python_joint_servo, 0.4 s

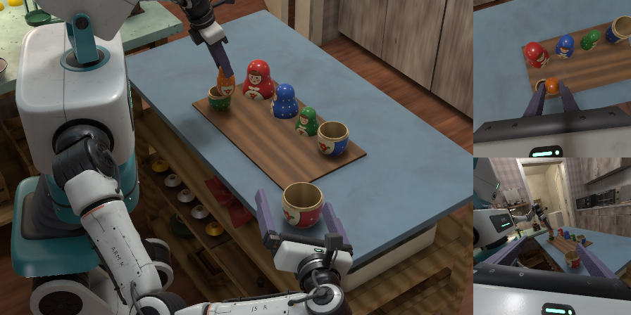R joints 29 55 3 72 -41 107 -48, 427 -339 281, 2 100 -7, 92 -5 -39, 128. L joints 62 73 -48 133 -103 101 70, 398 326 158, 30 9 -95, 29 -96 0, 35. Torso joints 291. Camera 185 -1261 1214, 11 75 -65, 98 -17 -3
right.servo_j([0.504, 0.964, 0.050, 1.254, -0.711, 1.860, -0.830])
right.gripper.move(0.128)
left.servo_j([1.077, 1.272, -0.831, 2.313, -1.804, 1.761, 1.222])
left.gripper.move(0.035)
torso.move(0.291)

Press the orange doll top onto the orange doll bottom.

right.servo_j([0.504, 0.964, 0.049, 1.253, -0.712, 1.860, -0.830])
left.servo_j([1.011, 1.430, -0.817, 2.335, -1.782, 1.660, 1.199])
left.gripper.move(0.023)
